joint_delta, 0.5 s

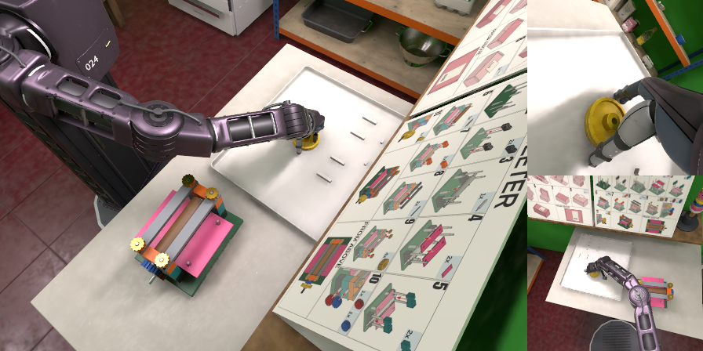R joints 78 3 -101 47 -61 46 117, 579 100 18, 11 0 -99, 1 100 0, 81, tips 12 -8 104, 20 87 105, 5 87 105, -8 34 55, -18 33 50. Torso joints 611. Base. Camera 716 -426 802, -22 43 -88, 92 38 -4

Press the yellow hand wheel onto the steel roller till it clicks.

R500501500500500501500489t500507500i500496500m500494500r500500500l500500500 B500500500
